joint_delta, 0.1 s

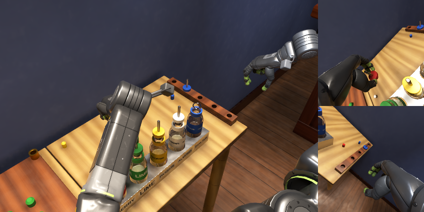R joints 110 66 -103 126 -110 61 -132, 439 -218 123, 0 0 -100, 95 31 0, 45, tips 15 17 124, 23 76 125, 6 77 126, -10 40 66, -21 39 59. L joints 108 73 -89 117 74 -69 43, 478 308 195, 8 -1 -100, -99 9 -8, 25, tips 15 -26 124, 24 -66 125, 5 -66 125, -10 -43 56, -22 -42 51. Torso joints 269. Base. Camera -27 530 775, 60 -41 -69, -56 -83 0

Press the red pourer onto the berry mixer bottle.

R500500500500499501501500t500500500i500500500m500500500r500500500l500500499 L520590529541557472429485t502477493i498511497m500512496r500501500l501500501 B500500500
